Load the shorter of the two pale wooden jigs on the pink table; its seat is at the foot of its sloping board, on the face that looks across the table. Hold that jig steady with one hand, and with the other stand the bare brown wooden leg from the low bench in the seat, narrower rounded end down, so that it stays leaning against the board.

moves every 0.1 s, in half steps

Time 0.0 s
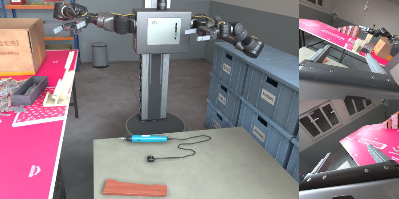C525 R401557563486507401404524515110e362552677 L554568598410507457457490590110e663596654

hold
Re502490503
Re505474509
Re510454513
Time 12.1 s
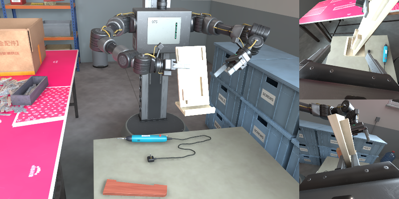C525 R546591535597510522524459412011e438572577 L582597529427552456476541588110e641571621

hold
hold
R498496501e500502500 Le499504498
R498502501e500508500 L498504501
R499510503e500516500 L498512501e499516498
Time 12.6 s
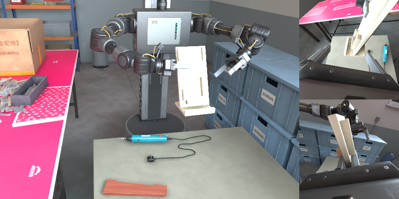C525 R545591535597510522524459412011e438572577 L582598529427552456476541588110e641571621

R501516502e500524500 L500520500e500520500
R499524503e500532500 L501528502e500530500
R500532500e500540500 L501534502e500536500
R498540501e500548500 L499544503e500544500
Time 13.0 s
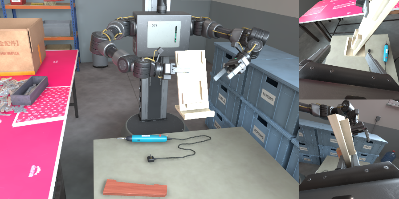C525 R546596535597510522524459412011e438577577 L582602529427552456476541588110e641577621

R498548501e500552500 L499550503e501548502
R499548503e500552500 L499552503e501550502
R499544503e500548500 L501546502e500546500
R501532502e500542500 L498536501e500538500
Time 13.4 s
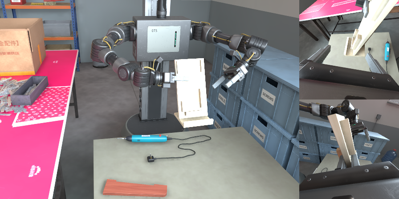C525 R546607535597510522524459412011e438586577 L582613529427552456476541588110e641586621

R499534503e500544500 L499536503e500540500
R499536503e500546500 L499540503e501542502
R499540503e498548501 L501544502e500546500
R500538500e500548500 L500542500e499544498
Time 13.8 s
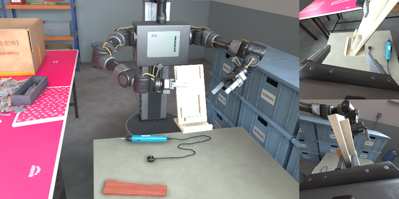C525 R546615535597510522524459412011e438594577 L582621529427552456476541588110e641594621

R500540500e500550500 L498542501e499546498
R500542500e500552500 L498544501e500546500
R499544503e498552501 L499548503e500550500
R499540503e498548501 L501544502e500544500
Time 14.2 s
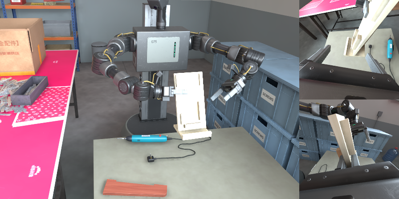C525 R546622535597510522524459412011e438604577 L582628529427552456476541588110e641603621

R499532503e498542501 L499538503e502540499
R499536503e500544500 L498538501e500540500
R499540503e500548500 L499542503e500546500
R500542500e500550500 L501546502e500546500
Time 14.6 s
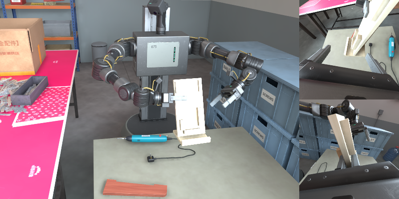C525 R545632535597510522524459412011e438612577 L582638529427552456476541588110e641611621

R500534500e500544500 L500540500e500540500
R499534503e500546500 L499538503e501542497
R499542503e500550500 L499542503e500546500
R500540500e500548500 L498544501e500544500
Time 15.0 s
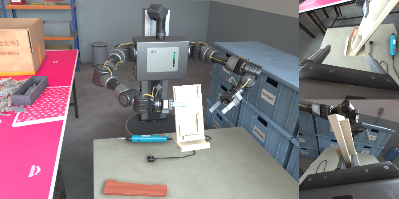C525 R546640535597510522524459412011e438620577 L582646529427552456476541588110e641620621

R500538500e500546500 L500540500e500542500
R499538503e498548501 L501542502e500546500
R499540503e498550501 L499544503e500546500
R498536501e498544501 L498542501e500540500
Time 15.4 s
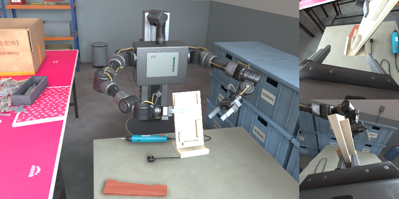C525 R546649535597510522524459412011e438629577 L582655529427552456476541588110e641628621

R500532500e500540500 L498534501e500536500
R499532503e500540500 L501534502e500536500
R501532502e500540500 L501534502e500536500
R499530503e498538501 L500532500e500534500
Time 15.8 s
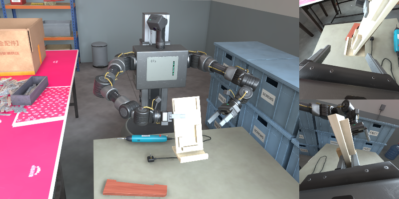C525 R546655535597510522524459412011e438636577 L582661529427552456476541588110e641635621

R498534501e500544500 L498538501e500540500
R498540501e500548500 L499542503e500546500
R500538500e500548500 L501544502e500544500
R501536502e500544500 L500540500e500540500
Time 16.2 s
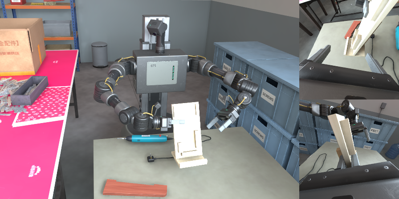C525 R545664535597510522524459412011e438644577 L582670529427552456476541588110e641643621

R501536502e500546500 L498538501e500542500
R498540501e500550500 L499544503e500546500
R500536500e498546501 L501542502e500544500
R499532503e498542501 L501538502e500540500
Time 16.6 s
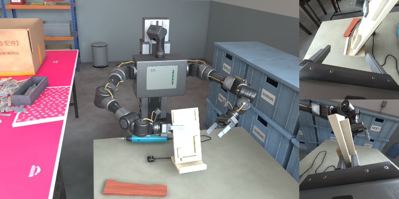C525 R545672535597510522524460412011e438652577 L582679529427552456476541588110e641651621

R499530503e500540500 L498532501e500536500
R498534501e500542500 L498534501e500538500
R500534500e500544500 L500534500e499540498
R500526500e498540501 L501530502e500536500
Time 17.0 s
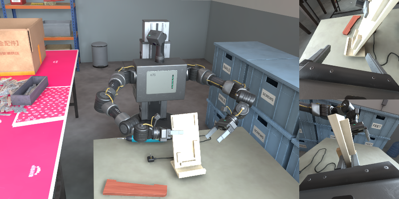C525 R545679535597510522524460412011e438659577 L582685529427552456476541588110e641659621

R501516502e498530501 L500522500e499526498
R498508501e498520501 L498512501e498518501
Re500512500 L498506501e499508498
hold
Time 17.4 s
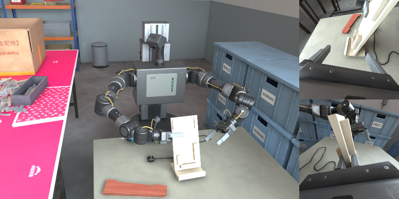C525 R545682535597510522524459412011e438663577 L582689529427552456476541588110e641662621

R501496502
hold
hold
hold
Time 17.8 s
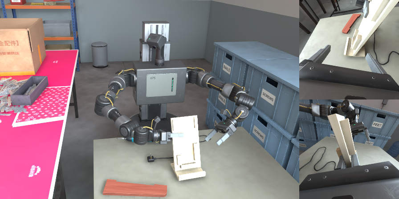C525 R546682535597510522524459412011e438663577 L582689529427552456476541588110e641662621

R498498501
R498502501
R500506500
R500508500
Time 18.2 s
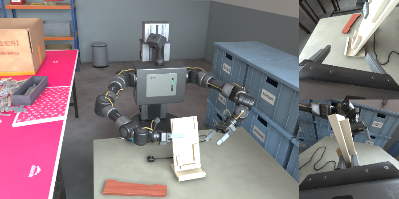C525 R546684535597510522524459412011e438664577 L582689529427552456476541588110e641662621

R501508502
R499508503
R499508503
R500496500
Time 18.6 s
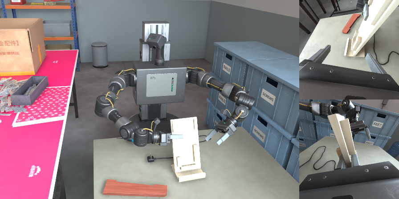C525 R546685535597509522524459412011e438665577 L582688529427552456476541588110e641662621

R500496500
L500500500
hold
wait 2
R500496500499500498531
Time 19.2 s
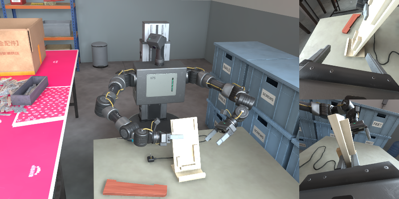C525 R546685535597509522524459412011e438665577 L582689529427552456476541588110e641662621

R500498500500500500500
hold
hold
hold
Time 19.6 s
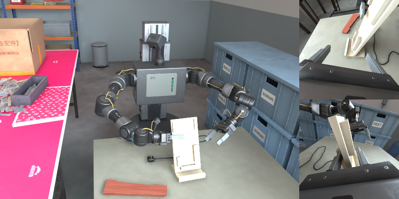C525 R546684535597509522524459412042e439665577 L582688529427552456476541588110e641662621

hold
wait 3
R498502501
hold
hold
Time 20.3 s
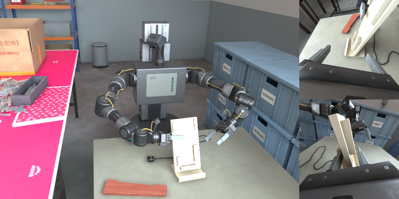C525 R545685535597509522524459412042e438665577 L582689529427552456476541588110e641662621

hold
R481498495
R461496491
R434492484
R416492479501502502500
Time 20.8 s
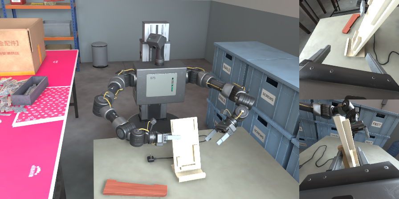C525 R539684533597509522524459412042e434665578 L582689529427552456476541588110e641662621

R404494470505512509500
R402498464510522513500
R414502456515532517500
R427508451515534517500
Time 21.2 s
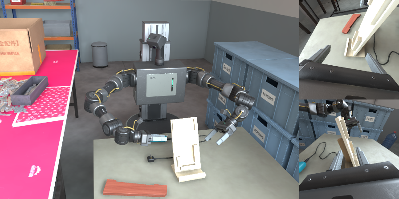C525 R521684527598515510515466407042e421660582 L582688529427552456476541588110e641662621

R440512445515536517500
R446516444514536515500
R454518441516538514500
R459518441515536512500
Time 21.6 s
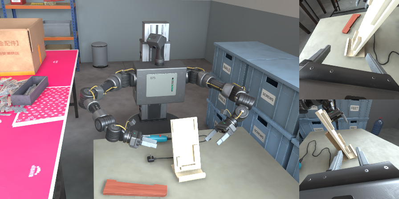C525 R511687516596525489495476403042e414657585 L582689529427552456476541588110e641662621

R462518439515538512500
R461520437515538512500
R460522435514538510500
R461524437512538509500
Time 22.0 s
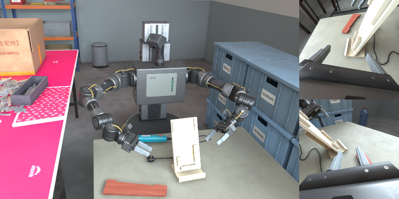C525 R503691504589534469473484405042e414655585 L582688529427552456476541588110e641662621

R461524440514540508500
R459522441513540506500
R456522445513540506500
R455524446512540504500
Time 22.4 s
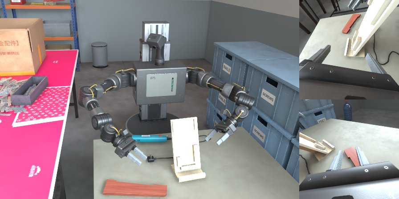C525 R496695494579540453453490412042e414655585 L582688529427552456476541588110e641662621

R455524450512540504500
R454524453511540503500
R452524457511540503500
R451524459511540503500
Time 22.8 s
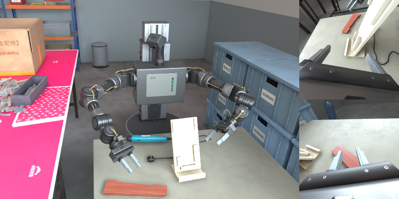C525 R486700484561547436429496430042e416655584 L582689529427552456476541588110e641662621

R449524463511542503500
R448526466511542503500
R448524469508540502500
R449524470508540502500
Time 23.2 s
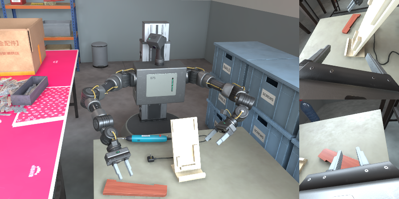C525 R476705477542552426413499451042e418656583 L582688529427552456476541588110e641662621

R447524471508542502500
R449524475510540501500
R449522475508538502500
R454520479508534502500e534500486
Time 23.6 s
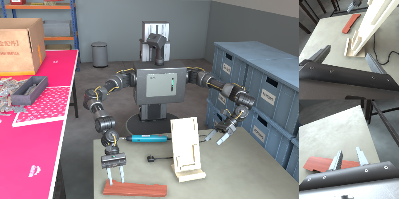C525 R467709472521557421403501475042e423657581 L582689529427552456476541588110e641662621

R460518480508532502500e539498488
R466516483506528501500
R470514486506524501500
R474512488504520502500
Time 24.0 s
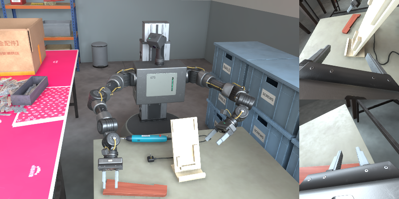C525 R459713468506561421400501494042e429658579 L582689529427552456476541588110e641662621

R486506492503512501500
hold
hold
hold
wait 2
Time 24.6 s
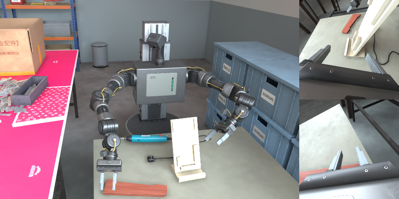C525 R457714467501562421400501499042e432658578 L582689529427552456476541588110e641662621

R499520498500500500465
R499542498
R497558499
R497554499
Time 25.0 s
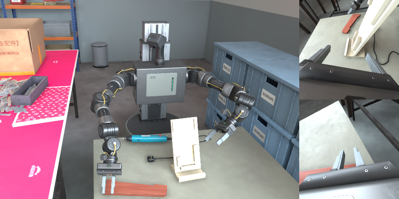C525 R457720467501562421400501499021e433662578 L582689529427552456476541588110e641662621

R497542499498500501500
R499536503
R502522518501500502500
R502508534503498501500
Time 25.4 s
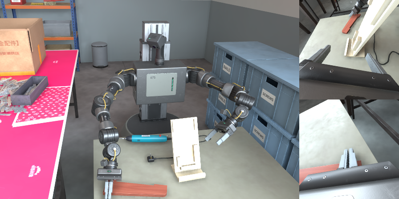C525 R457727468501562421400500499004e433666578 L582689529427552456476541588110e641662621

R499498552510492501500
R498500565516486499500
R499502571519484500500
R504502575522482501500
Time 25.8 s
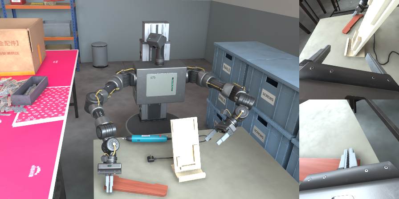C525 R457727477505567426400500493004e422662582 L582689529427552456476541588110e641662621

R508502575523482502500
R511500575524482504500e468468513 Le502500499
R516504575522482505500e477472509
R520504575522482505500e481472512
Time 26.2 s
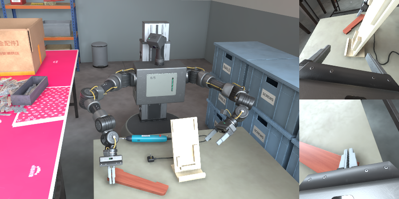C525 R459727493512577437402500481004e415657585 L582689529427552456476541588110e641662621

R522508571522482505500
R524506565521482504500
R523504556518486506500
R524504546515488505500
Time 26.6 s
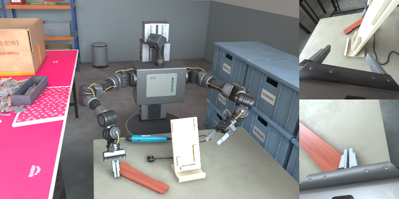C525 R463728506516585449405500470004e413653586 L582688529427552456476541588110e641662621

R521502534512490504500
R516498526508492502500
R508482514506496501500
R502466503
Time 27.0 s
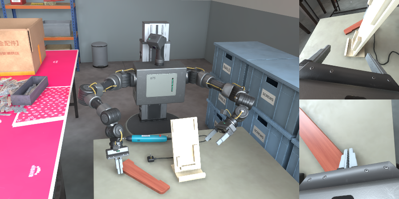C525 R466728511516588455406500465004e414651585 L582689529427552456476541588110e641662621

R497456495
R496456493
R497470495
hold
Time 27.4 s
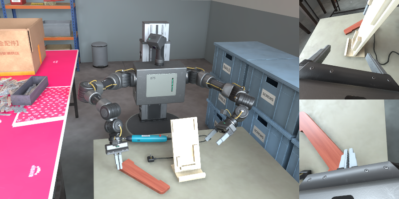C525 R466719510516588456406500465004e414647586 L582688529427552456476541588110e641662621

hold
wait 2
L500500500
Re500494500 Le500498500
Re500492500 Le500496500
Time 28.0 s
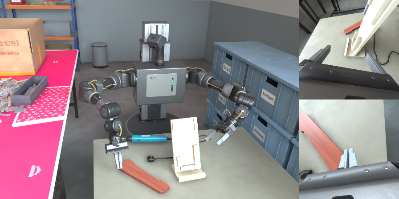C525 R466719510516588456406500465004e414647586 L582689529427552456476541588110e641662621

R500500500e499490498 Le500494500
Re499492498 Le501494502
Re499490498 L500502500e501492502
Re501490497 Le501490502
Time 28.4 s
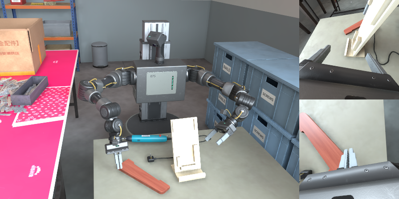C525 R466719510516588456406500465004e415645585 L582689529427552456476541588110e641661621

Re501486497 Le501488502
Re501486497 Le499486503
R500502500e501484497 Le499486503
Re501482497 L500500500e499482503
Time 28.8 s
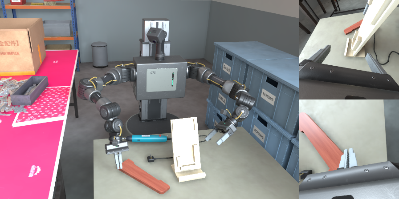C525 R466719510516588456406500465004e415642585 L582689529427552456476541588110e641658621

Re503482498 Le499482503
Re503482498 Le499480503
Re503482498 Le498482504
Re503482498 Le497480502
